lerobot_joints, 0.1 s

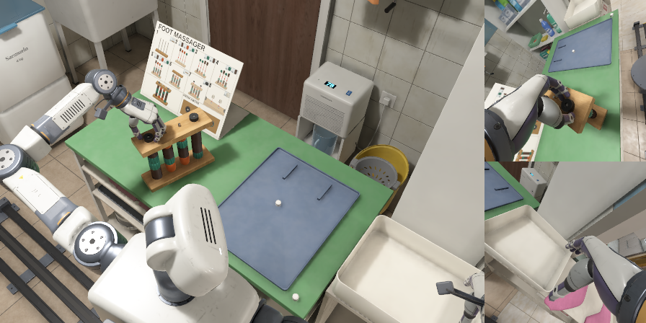R joints -32 69 75 117 86 -98 7, 354 -517 272, 0 0 -100, 100 0 0, 96, tips 15 -12 123, 21 106 124, 4 106 125, -13 107 122, -28 104 102. L joints 104 82 -92 92 122 -80 -53, 476 423 216, -1 1 -100, -44 90 1, 35, tips 15 -22 125, 24 -71 126, 6 -71 125, -9 -40 61, -21 -39 55. Torso joints 671. Base. Camera -203 -269 1186, 57 31 -76, 48 -88 0
{"right_j1.pos": -31.9, "right_j2.pos": 69.5, "right_j3.pos": 75.1, "right_j4.pos": 116.5, "right_j5.pos": 85.7, "right_j6.pos": -97.6, "right_j7.pos": 6.7, "right_grip.pos": 100, "right_thumb_x.pos": 14.9, "right_thumb_y.pos": -12.0, "right_thumb_z.pos": 123.1, "right_index_x.pos": 21.1, "right_index_y.pos": 105.6, "right_index_z.pos": 124.2, "right_middle_x.pos": 3.9, "right_middle_y.pos": 106.3, "right_middle_z.pos": 125.3, "right_ring_x.pos": -12.6, "right_ring_y.pos": 106.7, "right_ring_z.pos": 121.6, "right_little_x.pos": -28.1, "right_little_y.pos": 104.4, "right_little_z.pos": 102.2, "left_j1.pos": 103.5, "left_j2.pos": 82.2, "left_j3.pos": -91.7, "left_j4.pos": 92.4, "left_j5.pos": 121.5, "left_j6.pos": -79.7, "left_j7.pos": -53.0, "left_grip.pos": 36, "left_thumb_x.pos": 15.1, "left_thumb_y.pos": -21.6, "left_thumb_z.pos": 124.8, "left_index_x.pos": 23.7, "left_index_y.pos": -71.3, "left_index_z.pos": 125.5, "left_middle_x.pos": 5.8, "left_middle_y.pos": -70.8, "left_middle_z.pos": 125.1, "left_ring_x.pos": -9.5, "left_ring_y.pos": -40.1, "left_ring_z.pos": 61.1, "left_little_x.pos": -21.3, "left_little_y.pos": -38.8, "left_little_z.pos": 55.1, "t1.pos": 671.3, "forward.pos": 0.0, "left.pos": 0.0, "turn_left.pos": 0.0}

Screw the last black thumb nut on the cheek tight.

{"right_j1.pos": -31.9, "right_j2.pos": 69.5, "right_j3.pos": 75.0, "right_j4.pos": 116.5, "right_j5.pos": 85.7, "right_j6.pos": -97.6, "right_j7.pos": 6.7, "right_grip.pos": 100, "right_thumb_x.pos": 14.9, "right_thumb_y.pos": -12.0, "right_thumb_z.pos": 123.1, "right_index_x.pos": 21.1, "right_index_y.pos": 105.6, "right_index_z.pos": 124.3, "right_middle_x.pos": 3.9, "right_middle_y.pos": 106.3, "right_middle_z.pos": 125.3, "right_ring_x.pos": -12.6, "right_ring_y.pos": 106.7, "right_ring_z.pos": 121.6, "right_little_x.pos": -28.1, "right_little_y.pos": 104.3, "right_little_z.pos": 102.2, "left_j1.pos": 103.7, "left_j2.pos": 88.7, "left_j3.pos": -90.1, "left_j4.pos": 105.1, "left_j5.pos": 105.3, "left_j6.pos": -68.3, "left_j7.pos": -19.1, "left_grip.pos": 35, "left_thumb_x.pos": 15.4, "left_thumb_y.pos": -22.5, "left_thumb_z.pos": 124.8, "left_index_x.pos": 23.4, "left_index_y.pos": -70.9, "left_index_z.pos": 125.5, "left_middle_x.pos": 6.6, "left_middle_y.pos": -71.0, "left_middle_z.pos": 125.2, "left_ring_x.pos": -9.5, "left_ring_y.pos": -40.2, "left_ring_z.pos": 65.1, "left_little_x.pos": -21.0, "left_little_y.pos": -39.5, "left_little_z.pos": 57.9, "t1.pos": 671.4, "forward.pos": 0.0, "left.pos": 0.1, "turn_left.pos": 0.0}
